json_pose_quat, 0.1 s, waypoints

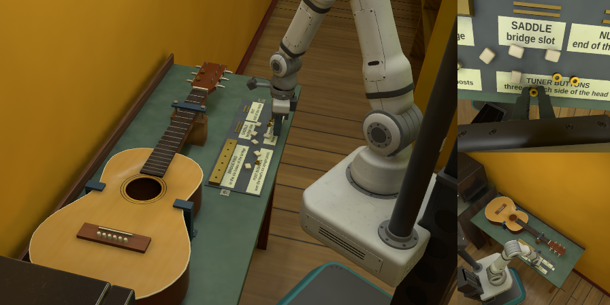R 407 -27 14, 0 0 -100, 62 -79 0, 12. Base. Camera -342 1083 940, 51 -61 -61, -74 -67 5
{"arm": {"position": [0.407, -0.027, 0.014], "rotation": [0.001, -0.946, -0.325, 0.000], "gripper": 0.012}, "base": [0.000, 0.000, 0.000]}

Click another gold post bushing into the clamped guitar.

{"arm": {"position": [0.407, -0.027, 0.026], "gripper": 0.000}, "base": [0.000, 0.000, -0.001]}
